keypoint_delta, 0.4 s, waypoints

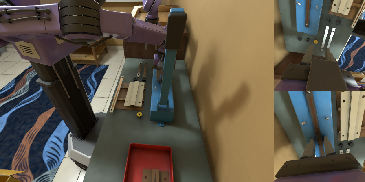R 109 436 561, 0 100 0, -99 0 13, 31. L 66 358 758, 0 100 0, -99 0 11, 42. Base. Camera 524, -3 67 74, 100 4 0

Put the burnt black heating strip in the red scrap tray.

R500501500469499505531499497 L500500500499501501499501500 B500500499
